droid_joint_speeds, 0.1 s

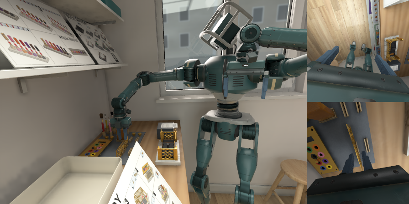R joints 85 66 -105 76 -87 71 -11, 470 -479 102, -1 0 -100, -35 94 0, 24. L joints 110 34 -85 105 -69 101 -106, 402 112 379, 0 0 -100, 0 -100 0, 110. Torso joints 434. Base. Camera 1068 155 517, -80 -54 -24, -55 84 -6

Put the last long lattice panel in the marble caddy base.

[-0.05, -0.03, 0.00, -0.08, 0.02, -0.06, -0.15, 0.78, 0.00, 0.00, 0.00, 0.00, 0.00, 0.00, 0.00, 0.00, 0.000, 0.000, 0.000, 0.00]
